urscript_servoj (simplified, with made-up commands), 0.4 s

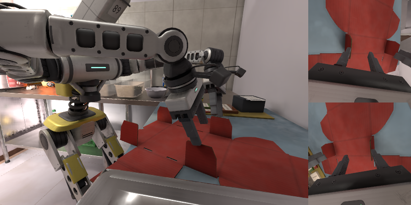R joints 103 28 -102 75 -73 61 43, 581 -74 99, 26 36 -90, 8 -93 -35, 67. L joints 101 32 -100 75 -73 64 36, 585 108 96, 24 -37 -90, -12 -93 35, 51. Torso joints 284. Base. Camera 677 -424 249, -53 81 -24, 83 55 1
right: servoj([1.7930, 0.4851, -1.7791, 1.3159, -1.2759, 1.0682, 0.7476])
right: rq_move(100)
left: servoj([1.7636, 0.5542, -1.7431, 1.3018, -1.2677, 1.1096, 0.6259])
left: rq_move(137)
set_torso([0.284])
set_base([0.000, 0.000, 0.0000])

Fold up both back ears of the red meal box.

right: servoj([1.6933, 0.4343, -1.7794, 1.2893, -1.2933, 0.9596, 0.7449])
right: rq_move(186)
left: servoj([1.6700, 0.5063, -1.7416, 1.2877, -1.2787, 1.0043, 0.6370])
left: rq_move(185)
set_torso([0.283])
set_base([0.000, 0.000, 0.0003])
